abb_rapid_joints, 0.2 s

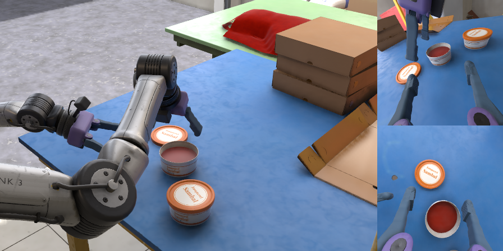R joints 58 20 -48 70 -133 75 6, 684 -153 86, 43 22 -87, 46 -89 0, 100. L joints 37 11 -57 86 -153 30 10, 574 -97 60, 61 -72 -35, -76 -65 0, 100. Torso joints 130. Camera 71 -792 619, 62 60 -52, 70 -72 1
T_ROB_R: MoveAbsJ [58.2,20.2,-47.6,70.5,-132.6,75.4,6.2], vmax, fine, tool0;
T_ROB_R: g_MoveTo 100.0;
T_ROB_L: MoveAbsJ [36.5,10.8,-56.5,86.5,-153.4,29.7,9.7], vmax, fine, tool0;
T_ROB_L: g_MoveTo 99.8;
Set_torso [129.5];

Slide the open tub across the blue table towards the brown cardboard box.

T_ROB_R: MoveAbsJ [55.5,25.7,-46.4,77.0,-130.5,77.2,6.4], vmax, fine, tool0;
T_ROB_L: MoveAbsJ [36.2,12.1,-56.2,88.5,-153.0,30.2,9.7], vmax, fine, tool0;
